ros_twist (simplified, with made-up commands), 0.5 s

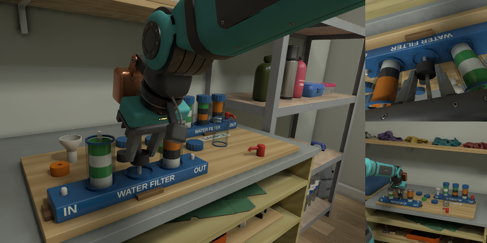R 507 -59 92, 48 -5 -88, 9 100 0, 35. Camera 144 185 267, 70 -67 -25, -68 -73 5

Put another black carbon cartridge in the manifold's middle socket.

twist: {linear: {x: 0.001, y: 0.000, z: -0.018}, angular: {x: 0.00, y: 0.00, z: 0.00}}
gripper: {position: 0.029}
